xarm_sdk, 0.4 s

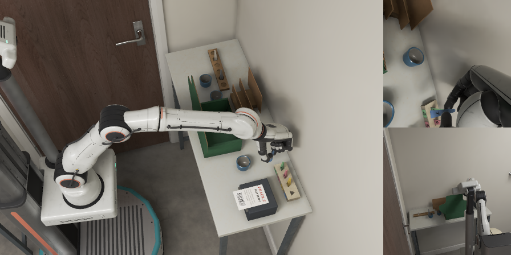R 818 -40 116, 15 -36 -92, 79 60 -11, 0, tips 25 52 154, 26 77 157, 9 63 97, -14 58 86, -31 57 78. Base. Camera 470 -794 1541, 3 55 -84, 99 -12 -4
arm.set_servo_cartesian([818.3, -40.4, 115.9, -173.1, 22.0, 129.9])
arm.set_gripper_position(0)
arm.move_thumb(24.6, 52.0, 154.4)
arm.move_index(26.4, 77.1, 156.8)
arm.move_middle(9.0, 62.7, 96.8)
arm.move_ring(-14.4, 57.7, 86.4)
arm.move_little(-30.7, 56.7, 78.2)
base.move(0.0, 0.0, 0.0)

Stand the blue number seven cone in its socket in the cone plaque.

arm.set_servo_cartesian([845.8, -132.7, 103.7, -179.3, 23.8, 131.4])
arm.move_thumb(25.1, 54.6, 153.5)
arm.move_index(27.1, 74.6, 155.7)
arm.move_middle(8.9, 62.6, 96.7)
arm.move_ring(-14.7, 58.0, 86.1)
arm.move_little(-30.1, 57.2, 78.9)
base.move(0.1, 0.0, 0.0)
